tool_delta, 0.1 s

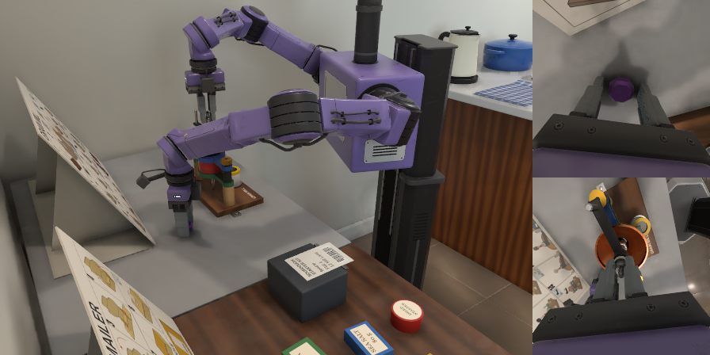R -163 376 1139, 0 100 1, 95 0 30, 15. L -215 597 955, -1 100 0, 1 0 100, 53. Base. Camera 613, -1 44 90, 100 2 0

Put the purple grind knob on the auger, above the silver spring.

R500500501500500500486 L500500500500500500460
